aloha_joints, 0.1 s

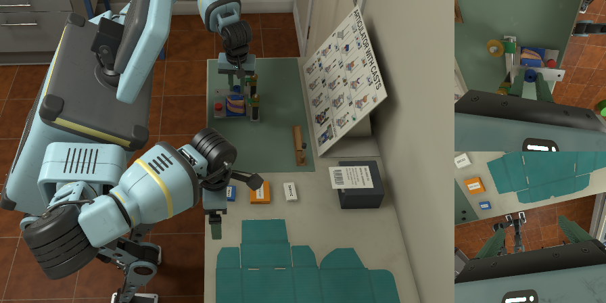R joints 25 128 28 119 132 -87 40, 374 -328 278, 0 0 -100, 0 -100 0, 110. L joints 148 53 -113 121 -78 81 147, 440 242 108, 0 0 -100, -99 13 0, 23. Torso joints 343. Base. Camera 397 -911 1206, 0 63 -78, 100 -2 -1
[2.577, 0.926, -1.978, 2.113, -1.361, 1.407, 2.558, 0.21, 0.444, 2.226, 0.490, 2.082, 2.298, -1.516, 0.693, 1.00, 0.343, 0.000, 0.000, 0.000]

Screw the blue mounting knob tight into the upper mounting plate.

[2.559, 0.926, -1.978, 2.116, -1.376, 1.403, 2.165, 0.00, 0.443, 2.229, 0.492, 2.079, 2.300, -1.517, 0.692, 1.00, 0.342, 0.000, 0.000, 0.000]
